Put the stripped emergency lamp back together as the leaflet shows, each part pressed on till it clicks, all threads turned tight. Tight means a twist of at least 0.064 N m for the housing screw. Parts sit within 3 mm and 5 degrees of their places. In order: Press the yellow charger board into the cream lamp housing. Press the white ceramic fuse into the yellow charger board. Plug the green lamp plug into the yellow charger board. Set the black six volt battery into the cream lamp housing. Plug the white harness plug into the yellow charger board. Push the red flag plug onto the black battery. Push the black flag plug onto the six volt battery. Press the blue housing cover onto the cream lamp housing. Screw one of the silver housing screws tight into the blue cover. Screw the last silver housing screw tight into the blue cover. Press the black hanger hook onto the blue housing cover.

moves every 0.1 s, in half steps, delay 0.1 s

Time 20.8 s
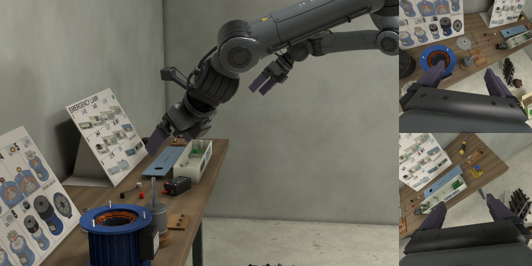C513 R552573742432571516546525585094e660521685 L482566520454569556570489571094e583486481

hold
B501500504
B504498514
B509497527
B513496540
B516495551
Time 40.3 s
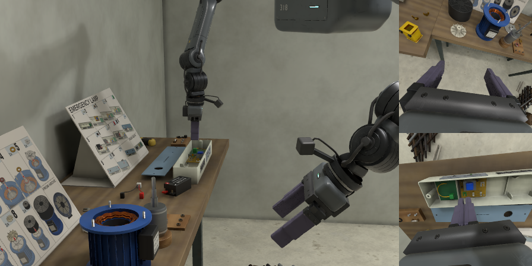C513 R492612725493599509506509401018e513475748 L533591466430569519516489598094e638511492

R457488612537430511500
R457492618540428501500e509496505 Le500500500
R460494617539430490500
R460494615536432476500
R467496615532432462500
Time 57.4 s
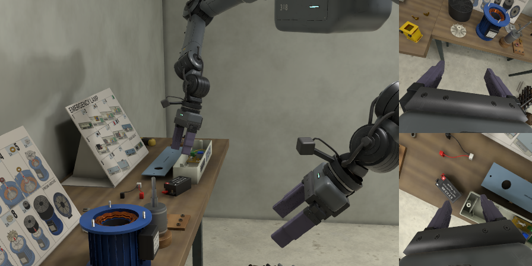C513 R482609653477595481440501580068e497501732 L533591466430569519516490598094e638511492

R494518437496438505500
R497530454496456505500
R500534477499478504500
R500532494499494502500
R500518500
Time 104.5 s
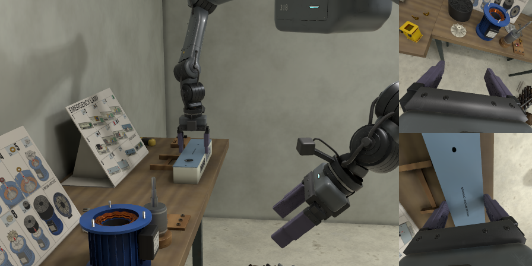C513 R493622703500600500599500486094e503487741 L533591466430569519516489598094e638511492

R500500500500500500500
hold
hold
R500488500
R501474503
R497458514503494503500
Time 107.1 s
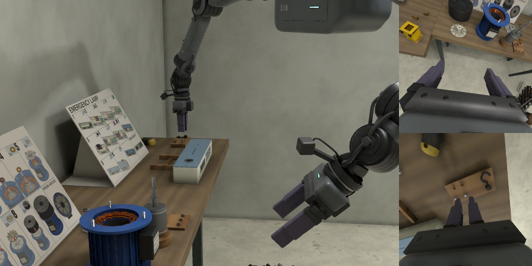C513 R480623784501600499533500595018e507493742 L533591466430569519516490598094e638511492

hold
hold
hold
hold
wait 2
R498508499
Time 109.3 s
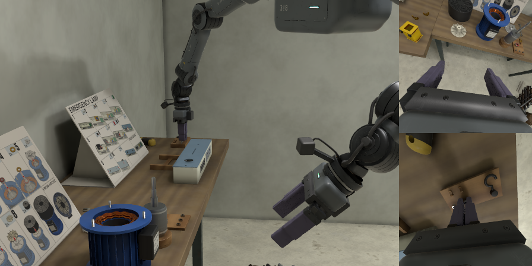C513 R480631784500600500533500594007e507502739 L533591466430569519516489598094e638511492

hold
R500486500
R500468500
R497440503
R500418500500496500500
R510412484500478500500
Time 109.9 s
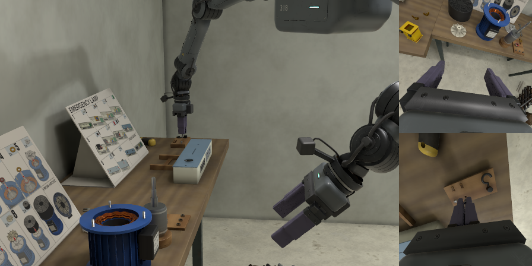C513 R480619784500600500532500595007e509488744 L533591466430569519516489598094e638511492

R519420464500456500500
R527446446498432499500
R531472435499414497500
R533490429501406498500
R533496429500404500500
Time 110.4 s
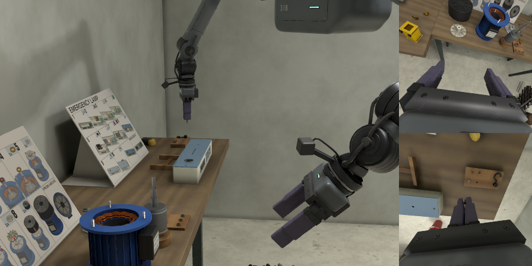C513 R487606769500600501467499594007e521470751 L533591466430569519516489598094e638511492

R534498431498404499500
R534498431499406497500
R532500433501410498500
R530504438500416500500
R526510450498430499500
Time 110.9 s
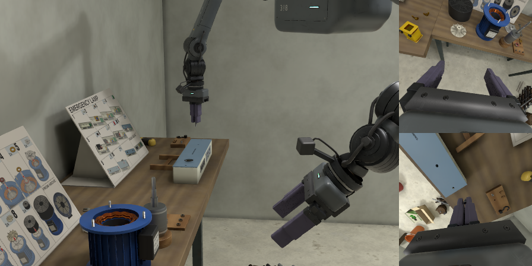C513 R496606751500600500407500536007e522465751 L533591466430569519516490598094e638511492

R519516462498448499500
R510524478500472500500
R503526492500490500500
R501518498
hold
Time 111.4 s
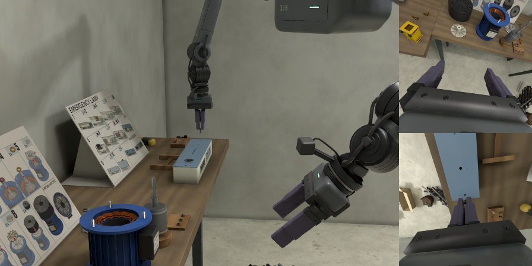C513 R499611746500600500401500511007e519468750 L533591466430569519516490598094e638511492

hold
hold
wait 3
R500508500
R501518498
R501526496
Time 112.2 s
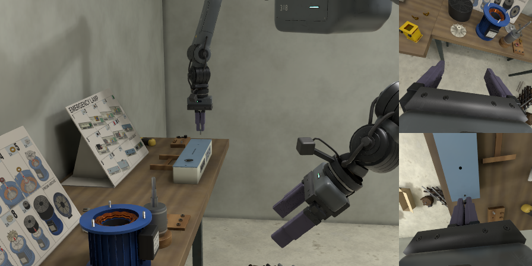C513 R499613746500600500401500511007e518470750 L533591466430569519516489598094e638511492

R501530498
R500524500
R500516500
hold
R500502500
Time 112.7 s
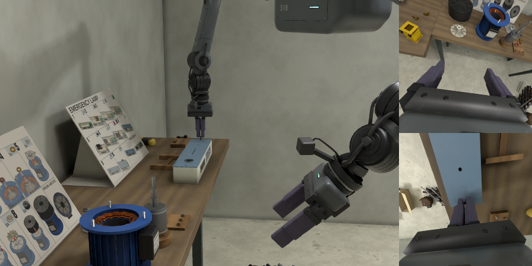C513 R499618745500600500401500511007e515475749 L533591466430569519516489598094e638511492

hold
hold
R500508500
R500516500
hold
hold
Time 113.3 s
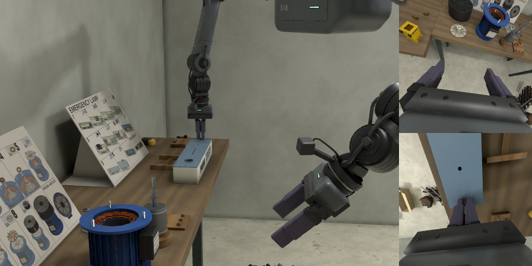C513 R499620746500600500401500511008e515476749 L533591466430569519516489598094e638511492

hold
R501502498500550500500
R501502498502600501500
R501502498502616501500
R501502498499618502500
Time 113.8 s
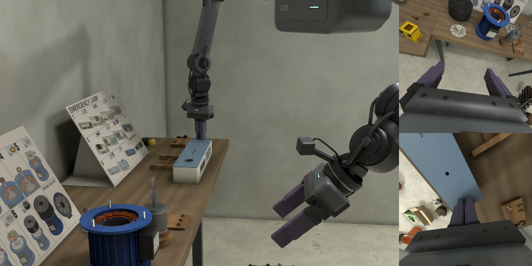C513 R499620746501600501423500564008e514476749 L533591466430569519516489598094e638511492

R499502497499620502500
R499502497500620500500
R499502497500620500500
R499502497500618500500
R499502497500618500500
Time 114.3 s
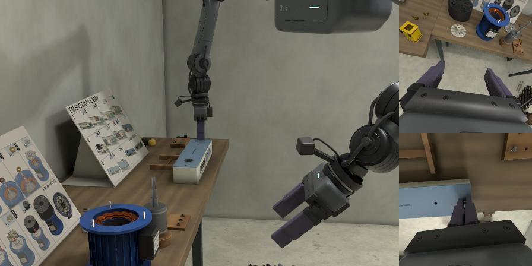C513 R499620745501600500525500597008e514476749 L533591466430569519516489598094e638511492

R499502497500620500500
R499502497499620502500
R499502497499618502500
R499502497500618500500
R498502499500620500500
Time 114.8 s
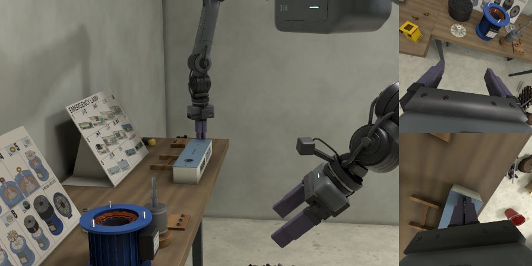C513 R499620745500600500598500520008e514476749 L533591466430569519516489598094e638511492

R498502499500620500500
R498502499500618500500
R498502499500618500500e508504503 Le499500502
R498502499500618500500
R498502499500630500500
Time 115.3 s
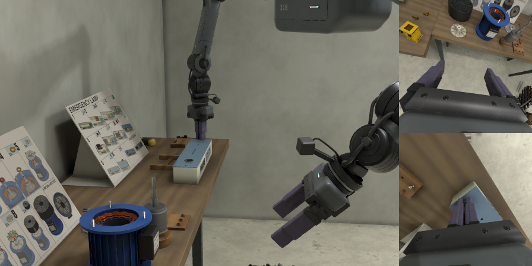C513 R499620745500600500562500422008e515477749 L533591466430569519516490598094e638511492

R498502499499624502500
R500502500499618502500
R500502500500618500500
R500500500500618500500
R500500500500610500510
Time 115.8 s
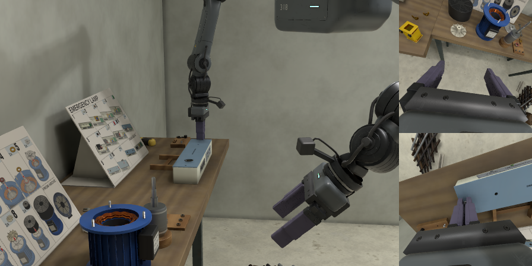C513 R499620745500600500455500411007e515477749 L533591466430569519516489598094e638511492

R500500500500570500508
hold
hold
R500500500500500500500
hold
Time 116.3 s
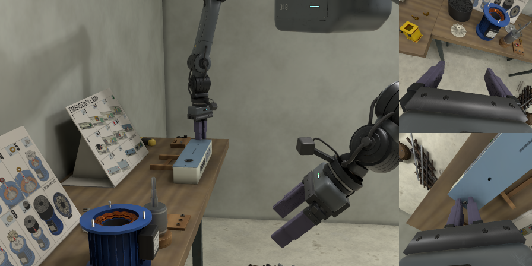C513 R499620745500600500430500429015e515477749 L533591466430569519516489598094e638511492

R500500500
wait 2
R500500500500450500500
R500500500500400500500
R500500500500384500500
R500500500500382500500
R500500500500382500500
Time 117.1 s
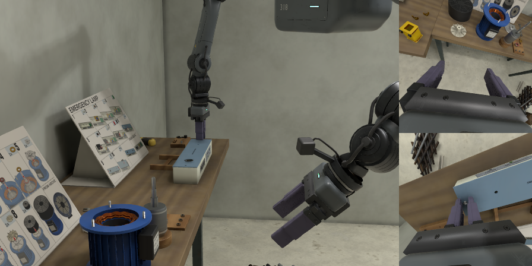C513 R499620745500600500492500400015e515477749 L533591466430569519516489598094e638511492

R500500500500382500500
R500500500500382500500
R500500500500382500500
R500502500500382500500
R499500497500382500500
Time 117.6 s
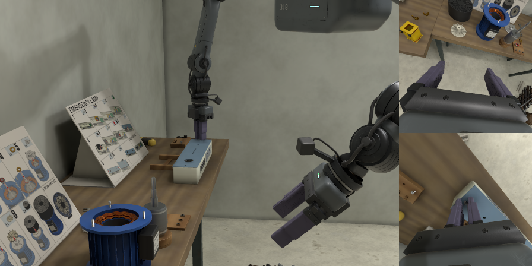C513 R499620746500600500586500449015e515477749 L533591466430569519516489598094e638511492

R501500498500382500500
R500500500500382500500
R502500501500380500500
R500500500500382500500
R500500500500382500500
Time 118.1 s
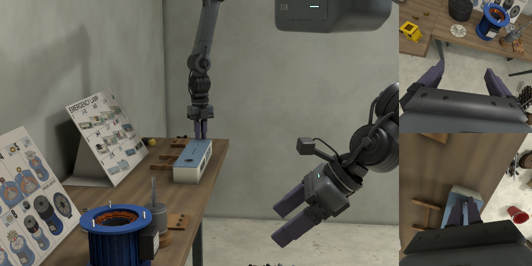C513 R499620745500600499583500556015e514476748 L533591466430569519516489598094e638511492

R500500500500382500500
R500500500500382500500
R500500500500382500500e506502502 Le500502500
R500500500500380500500
R498500499500382500500
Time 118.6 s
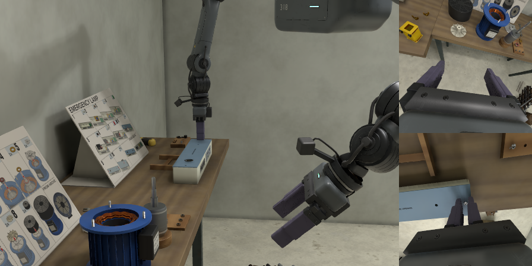C513 R499621745500600500486500599015e515477749 L533591466430569519516490598094e638511492

R501500503500382500500
R500500500500382500500
R500500500500382500500
R500500500500390500485
R500500500500430500500
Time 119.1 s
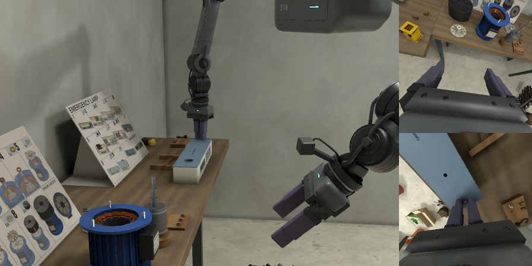C513 R499621745500600500405500531015e514477748 L533591466430569519516489598094e638511492

hold
R500500500500496500500
hold
hold
hold
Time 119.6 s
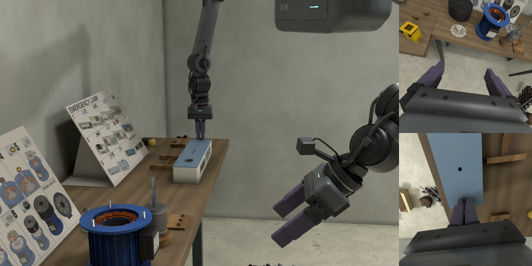C513 R499620745500600500401500511008e514476748 L533591466430569519516489598094e638511492

hold
R500500500500550500500
R500500500500600500500
R500500500500616500500
R500500500500618500500
R500500500500620500500
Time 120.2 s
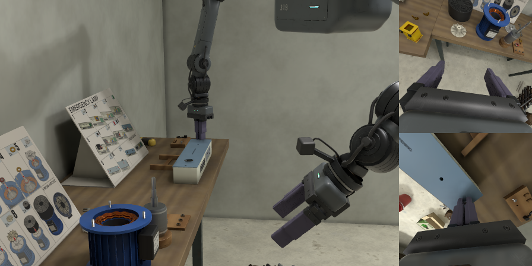C513 R499621745500600500440500580008e514477748 L533591466430569519516489598094e638511492

R500500500500618500500
R500500500500618500500
R500500500500618500500
R500500500500618500500
R500500500500618500500
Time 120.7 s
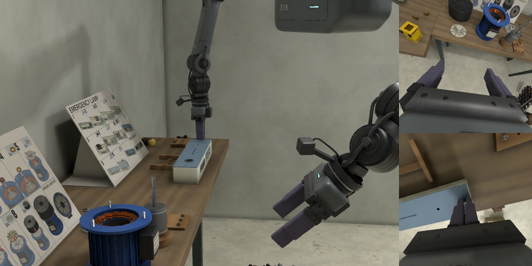C513 R499621745500600500546500589008e514477748 L533591466430569519516489598094e638511492

R500500500500620500500
R500502500500620500500
R500502500500618500500e508502503 Le500500500
R500502500502618501500
R500502500502622501500
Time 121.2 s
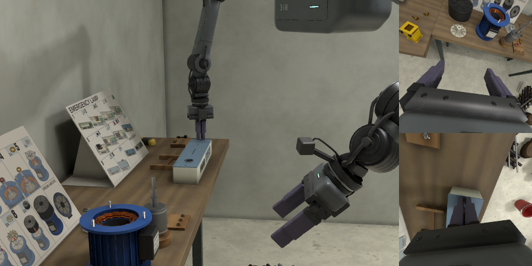C513 R499621745500600500600500498008e515477749 L533591466430569519516489598094e638511492

R500502500500620500500
R500502500500618500500
R500502500500620500500
R500502500500618500500
R500502500500618500500
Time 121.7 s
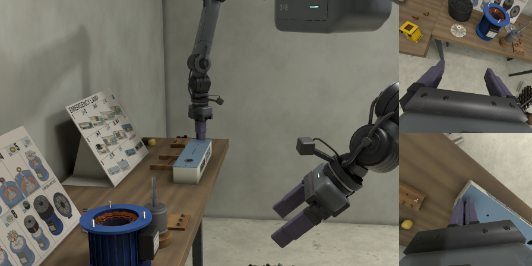C513 R499621745500600500541500409008e515477749 L533591466430569519516489598094e638511492

R500502500500618500500
R500502500500618500500
R500502500502618501500
R500502500502610501510
R500502500500570500508
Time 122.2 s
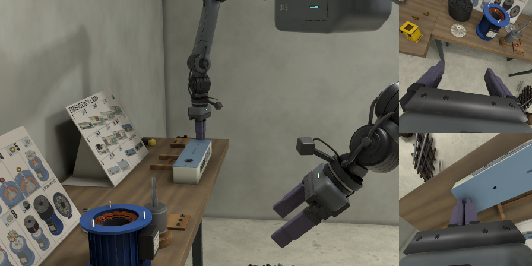C513 R499621745500600500438500422008e515477749 L533591466430569519516489598094e638511492

hold
hold
R500500500500500500500
hold
hold
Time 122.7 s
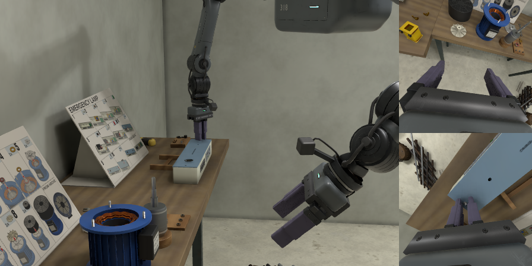C513 R499621745500600500430500429016e515477749 L533591466430569519516489598094e638511492

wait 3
R500500500500450500500
R500500500500400500500
R501500498500384500500
R501500498500382500500
R500500500500382500500
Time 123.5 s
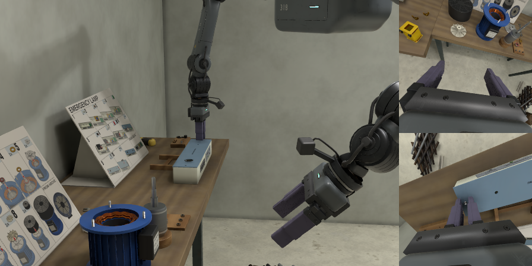C513 R499621745500600500492500400016e515477749 L533591466430569519516489598094e638511492

R498500499500382500500
R500500500500382500500
R500500500500380500500
R502500501500382500500
R500500500500382500500
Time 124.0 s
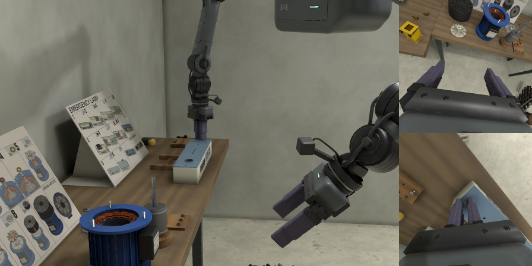C513 R499621745500600500586500450016e514477748 L533591466430569519516489598094e638511492

R500500500500382500500
R500500500500382500500e506502502 Le500500500
R500500500500382500500
R498500499500382500500
R502500501500382500500
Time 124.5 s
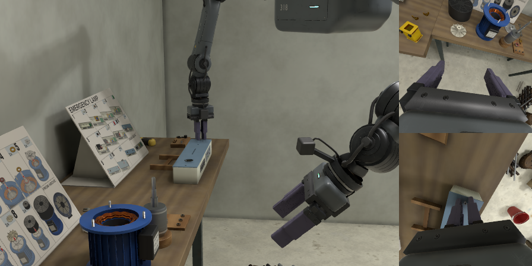C513 R499621745500600500583500556016e515477749 L533591466430569519516489598094e638511492

R500500500500382500500
R500500500500382500500
R500500500500382500500
R498500499500382500500
R500500500500380500500
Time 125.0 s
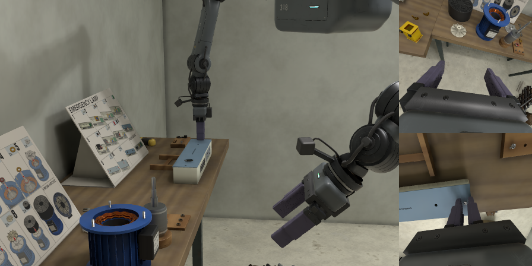C513 R499621745500600500486500599016e514477748 L533591466430569519516489598094e638511492

R500500500500382500500
R502500501500382500500
R500500500500382500500
R500500500500390500485
R498500499500432500500
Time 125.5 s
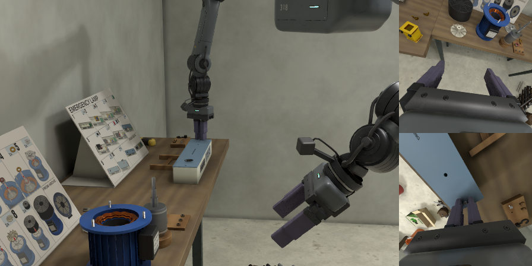C513 R499621745500600500405500531016e514477748 L533591466430569519516489598094e638511492

R500500500500476500500
hold
hold
hold
hold
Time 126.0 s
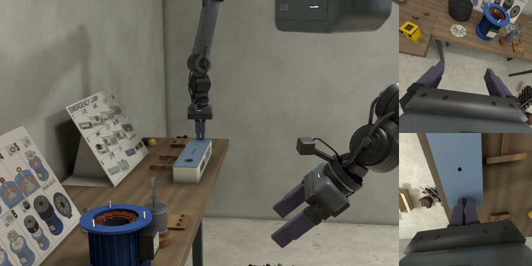C513 R499621745500600500401500511008e514477748 L533591466430569519516489598094e638511492

hold
R500500500500550500500
R500500500500600500500
R500500500500616500500
R500500500500616500500
R500500500500618500500
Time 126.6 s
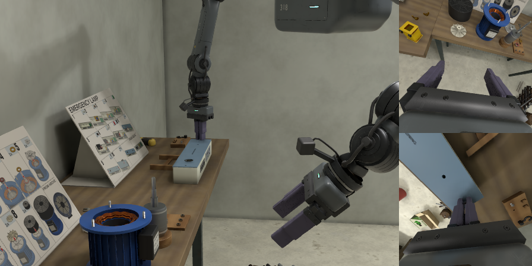C513 R499621745500600500431500573008e514477748 L533591466430569519516489598094e638511492

R500500500500618500500
R500500500500618500500
R500500500500618500500
R500500500500618500500
R500500500500620500500
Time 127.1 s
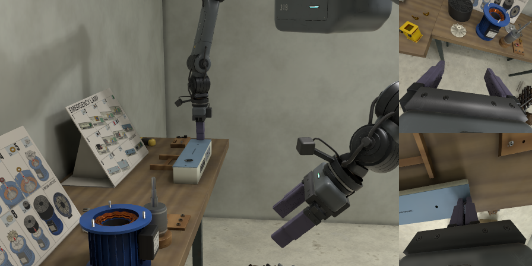C513 R499621745500600500535500594008e514477748 L533591466430569519516489598094e638511492

R500500500500620500500
R500500500500618500500
R500500500500618500500
R500500500500618500500
R500500500500618500500
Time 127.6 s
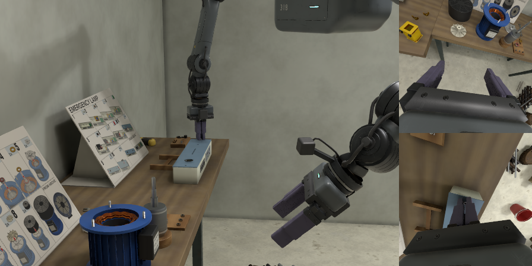C513 R499621745500600499600500508008e514477748 L533591466430569519516489598094e638511492

R500500500500618500500
R500500500500618500500
R500500500500618500500
R500500500502618501500
R500500500502618501500
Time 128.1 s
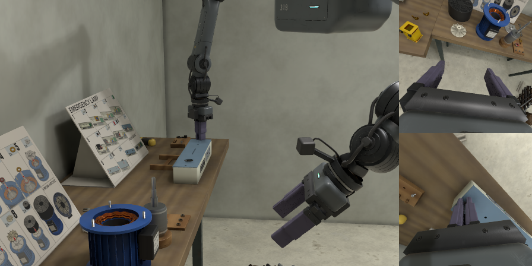C513 R499621745500600500551500414008e514477748 L533591466430569519516489598094e638511492

R500500500500618500500
R500500500500620500500
R500500500500618500500
R500500500499610502510
R500500500499570502507
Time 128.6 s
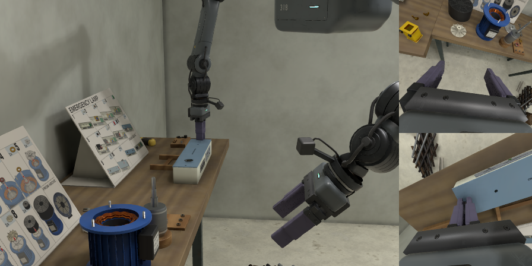C513 R499621745500600500446500416008e514477748 L533591466430569519516489598094e638511492

R500500500500524500500
hold
hold
hold
hold
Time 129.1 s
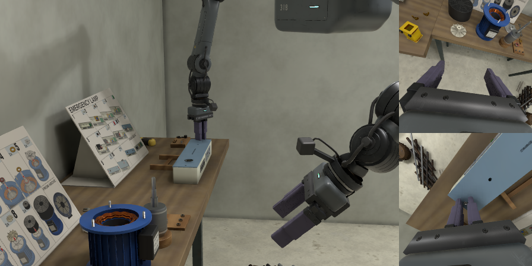C513 R499621745500600500430500429015e514477748 L533591466430569519516489598094e638511492

hold
R500500500500454500500
R500500500500408500500
R500500500500392500500
R500500500500392500500
R500500500500392500500
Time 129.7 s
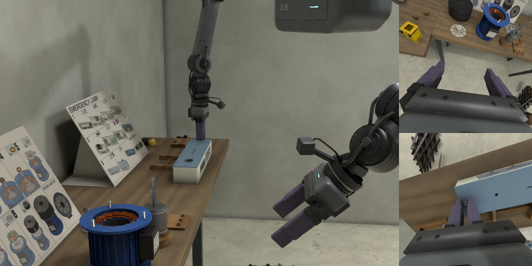C513 R499621745500600500497500400015e514477748 L533591466430569519516489598094e638511492

R500500500500390500500
R500500500500390500500
R500500500500390500500
R500500500500390500500
R500500500500392500500
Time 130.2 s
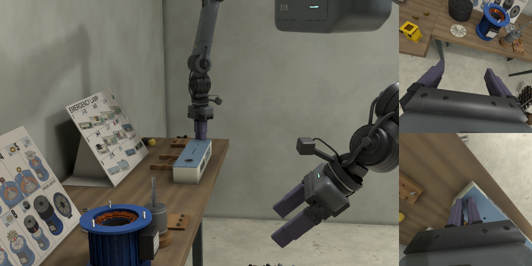C513 R499621745500600499585500447015e513477748 L533591466430569519516489598094e638511492

R500500500500392500500
R500500500500390500500
R500500500502390501500
R500500500502392501500
R501500498500392500500
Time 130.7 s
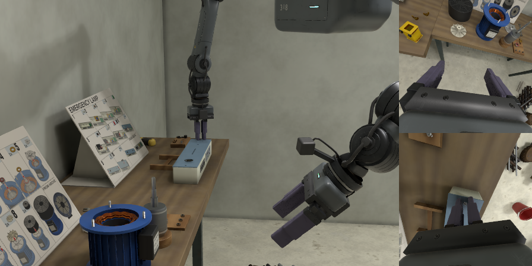C513 R499621745500600500589500546015e513477748 L533591466430569519516489598094e638511492

R500500500500390500500
R500500500500390500500
R500500500500390500500
R500500500501390498500
R500500500500392500500
